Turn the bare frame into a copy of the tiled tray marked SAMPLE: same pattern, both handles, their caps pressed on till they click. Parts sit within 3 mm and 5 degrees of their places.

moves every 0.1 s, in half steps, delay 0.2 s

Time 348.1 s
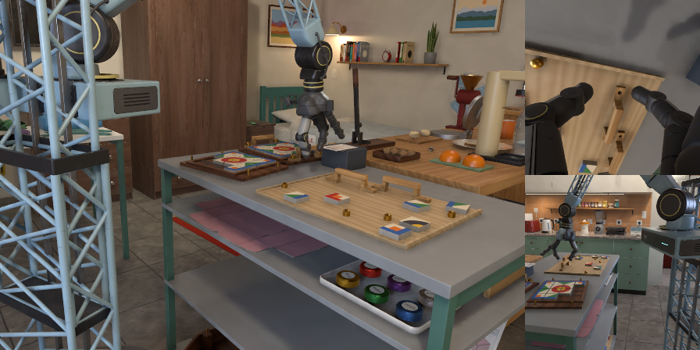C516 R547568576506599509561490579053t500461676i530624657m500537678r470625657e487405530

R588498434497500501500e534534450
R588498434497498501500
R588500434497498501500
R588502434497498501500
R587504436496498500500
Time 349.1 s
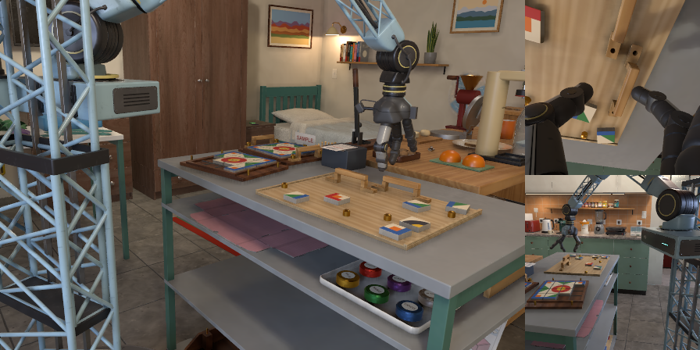C516 R594570539502600504558496581053t500461676i530624657m500537678r470625657e506429508

R585520435
R587528436496500500500
R584532436
R579534442498498499500
R565530451498498499500
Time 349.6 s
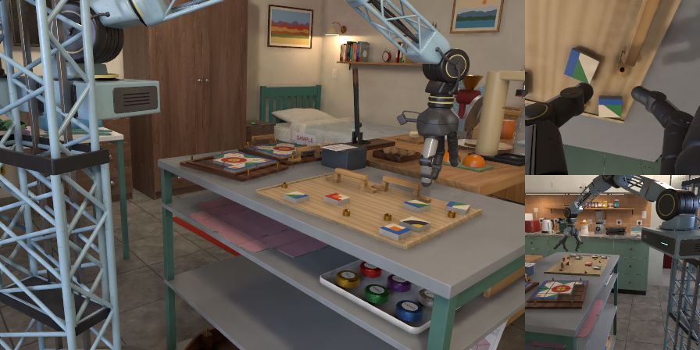C516 R618576521500600501557499582053t500461676i530624657m500537678r470625657e516453503

R546526466496498498500
R526520482
R511508492
hold
hold
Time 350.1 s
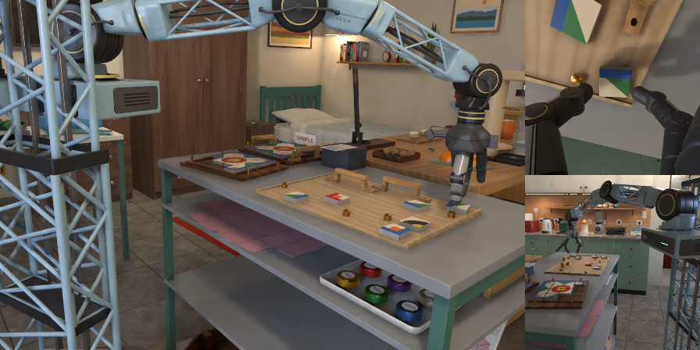C516 R628582513500600500556500583053t500461676i530624657m500537678r470625657e520471504

hold
hold
R499512506
R501524510
R501532507
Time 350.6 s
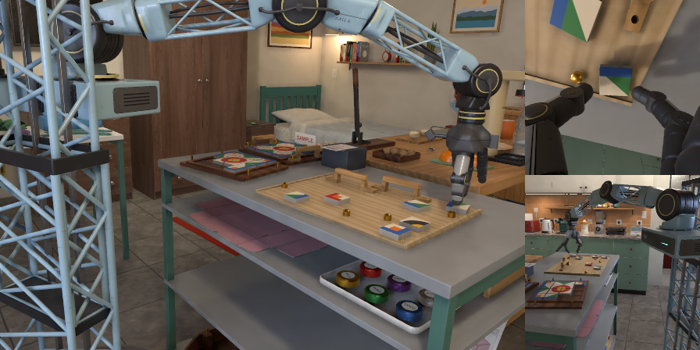C516 R628583513500600500556500583053t500461676i530624657m500537678r470625657e520471504

R501530503t500502500m500498500
R500518500t500505500m500495500
R499510502
Rt500505500m500495500
Rt500502499m500497499
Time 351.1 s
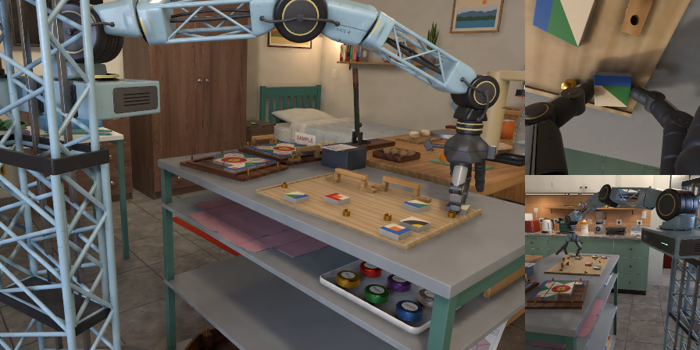C516 R629589514500600500556500583047t500464676i530624657m500534678r470625657e521476505

Rt500504499i500498502m500492498r500498502
Rt500507498i500493506m500488497r500493506
R500500500i500490508m500488497r500491508
R500490500t500508498i500491507m500488497r500491507
R500478500i500492506r500492506
R498466499i500492505r500493505
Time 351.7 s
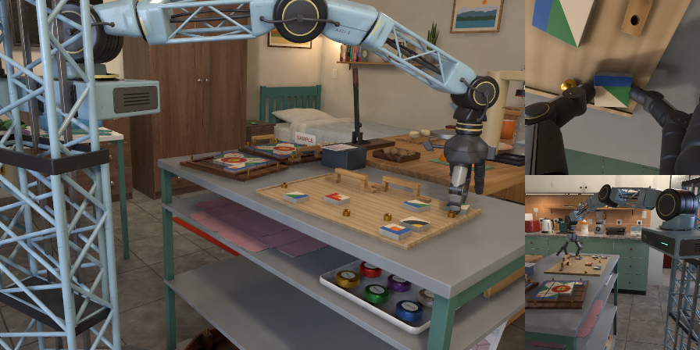C516 R629589514500600500556500583045t500464675i530616665m500533678r470616664e521476505

R494460503i500492505r500497502
R481456515i500492505
R461458527502502501500i500492505r500501499
R442458537503502499500i500492504
R427460547503502499500e466394491
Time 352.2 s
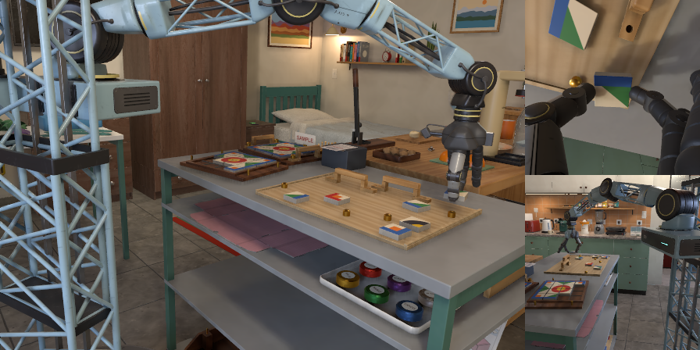C516 R624579517500600500557500582045t500465675i530604672m500533678r470605672e519462505

R416464555503502499500
R409470560503502499500i500496502
R403476561
R402482563504502500500
R405488562
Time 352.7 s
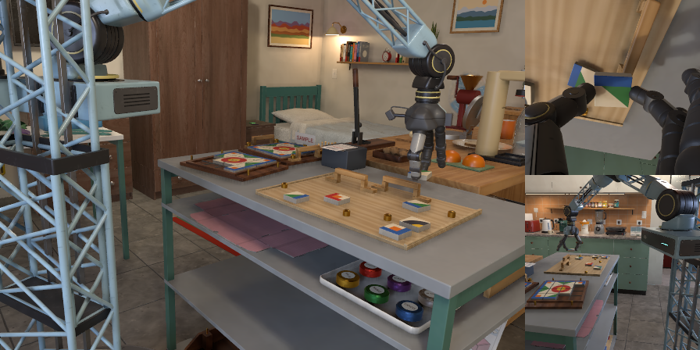C516 R602570532503600502558497581045t500465675i530597676m500533678r470603673e508434506

R405492562504502500500
R404496564e465444522
R403498561503502499500e466450525
R405500562
R405502562503502499500
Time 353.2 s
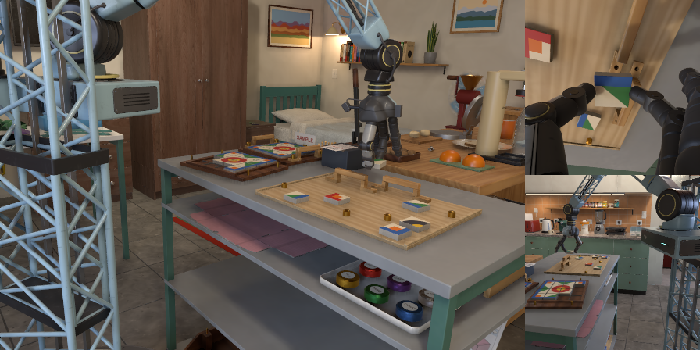C516 R576568549505600505559493580045t500465675i530595676m500533678r470603673e498416513

R405502562
R403504561504502500500
R405506562
R405508562503502499500
R405508562503502499500
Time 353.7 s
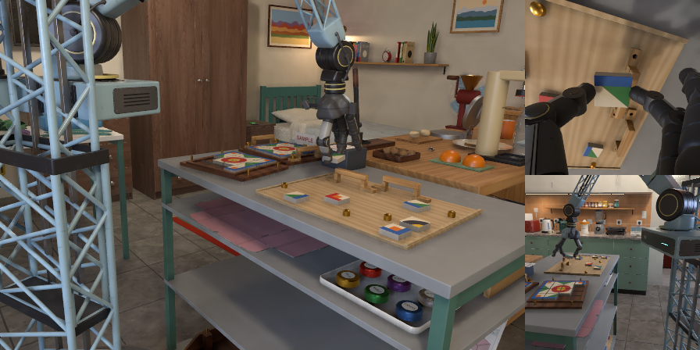C516 R550569566506600508561490579045t500465675i530595676m500533678r470603673e488406525

R404506564
R403508561503500499500
R405510562503502499500
R403510561503502499500
R405508562503500499500
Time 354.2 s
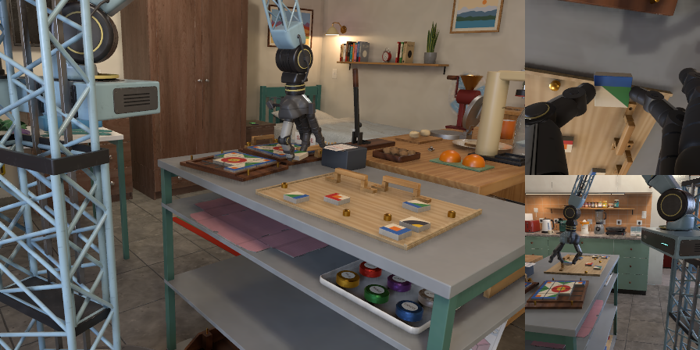C516 R524572583508599510562487577045t500465675i530595676m500533678r470603673e479399542

R409508560503500499500
R413510555503502499500
R416510555503502499500
R419508554
R421508553503502499500
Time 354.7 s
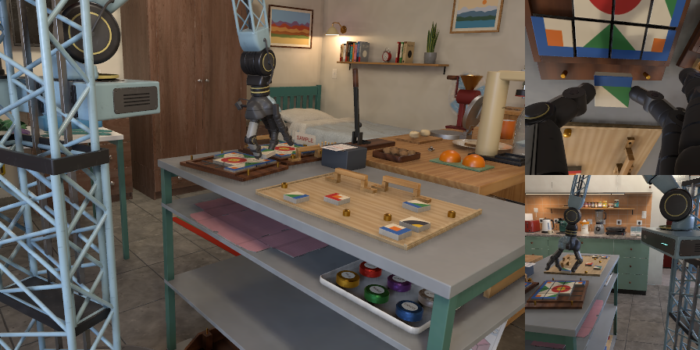C516 R500574599510599512563484576045t500465675i530595676m500533678r470603674e466397562

R422510551
R422510549501500498500
R422510549501500498500
R421510550503502499500
R422510551503502499500
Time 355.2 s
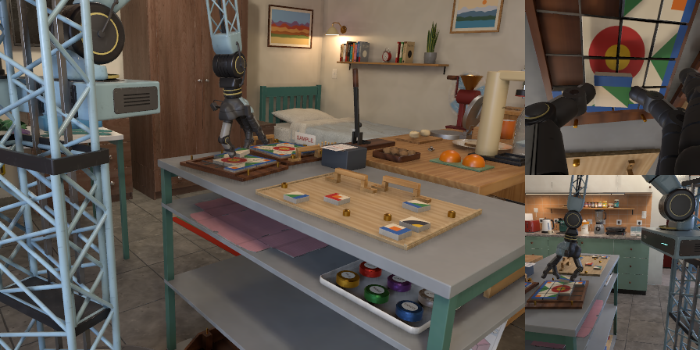C516 R479577613512598513563482575045t500465675i530595676m500533678r470603673e451397580

R422510551504502497500
R427510547
R445510534
R468508521
R486502509
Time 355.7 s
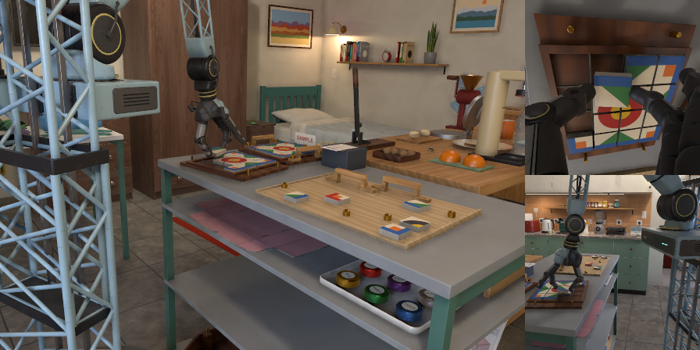C516 R460580626513598515564480574045t500465675i530595676m500533678r470603674e433399594

hold
hold
R500500500
R500502500
R500508500
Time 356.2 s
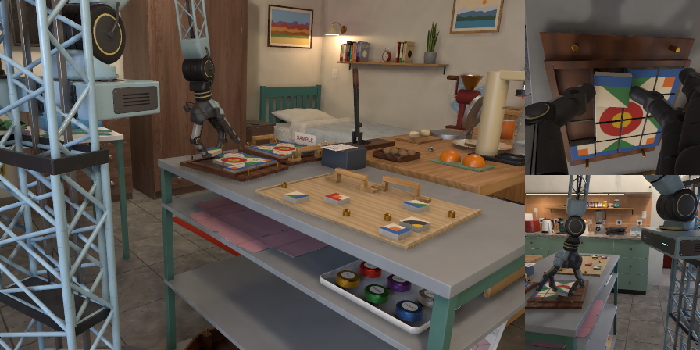C516 R458580627513598515564480574045t500465675i530595676m500533678r470603674e432399595

R501512498
R501516498
R501514498
R500510500
R500506500t500505499m500492498r500503498
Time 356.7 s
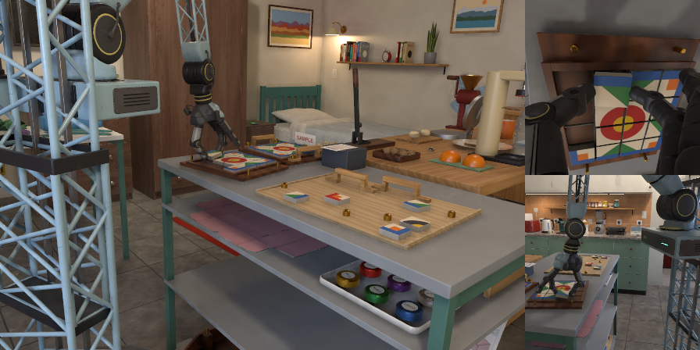C516 R458584627513598515564480574045t500465675i530595676m500533678r470603674e433402597

Rt500501500m500498500r500501499
R500502500t500499500m500501500r500501500
hold
Rt500499500m500501500
Rt500499500
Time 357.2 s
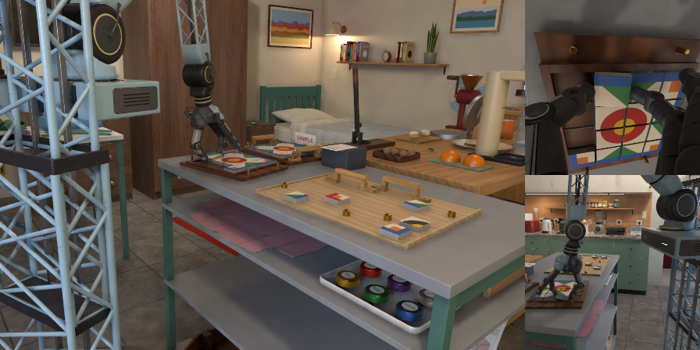C516 R458585627513598515564480574048t500463676i530595676m500535678r470602674e434403598

Rt500496500i500512494m500504500r500510494
Ri500517491r500513491
Ri500518489r500512492
R502498496t500498500i500513491m500502500r500511492
R510492485499502502500i500510492r500510492
